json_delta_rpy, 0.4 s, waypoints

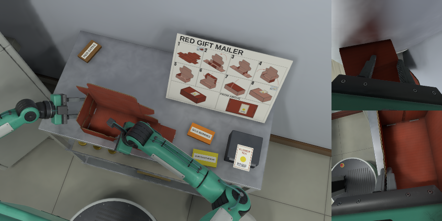R 458 58 44, -2 50 -86, 100 2 0, 3. L 537 231 65, 51 -69 -51, 84 26 48, 51. Base. Camera 205 -214 1263, 33 10 -94, 31 -95 1

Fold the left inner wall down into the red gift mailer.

{"right": {"position": {"x": -1.5, "y": 3.2, "z": -7.6}, "rotation": {"roll": -0.3, "pitch": 0.4, "yaw": 1.2}, "grip": 0.00}, "left": {"position": {"x": -3.7, "y": -9.6, "z": 4.9}, "rotation": {"roll": 4.9, "pitch": -13.1, "yaw": -3.1}, "grip": 0.43}, "base": {"forward": 0.0, "left": -0.1, "turn_left": 0.0}}
